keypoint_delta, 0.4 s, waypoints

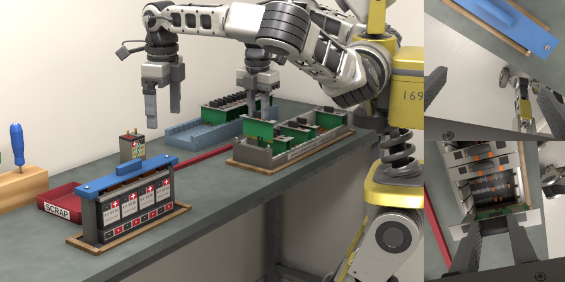R 120 535 1834, 3 100 4, 78 0 -63, 31. L -106 423 1441, 0 100 0, 35 0 94, 110. Base. Camera 687, 0 32 95, 100 1 0

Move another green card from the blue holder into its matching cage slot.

R500530501520500482475501519 L500500500
